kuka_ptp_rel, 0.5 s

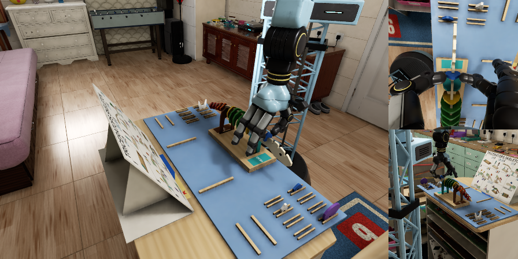R joints -8 52 -3 116 22 10 19, 630 58 923, 5 2 -100, 83 -56 3, 26, tips 0 -26 158, 30 95 176, 0 23 161, -30 100 174. Torso joints 727. Base. Camera 1263 129 1348, -74 -38 -56, -46 89 -1

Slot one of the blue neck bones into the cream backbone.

PTP_REL {A1 0.34, A2 1.22, A3 0.40, A4 -0.51, A5 0.03, A6 -0.77, A7 -0.14}
GRIP(10.8)
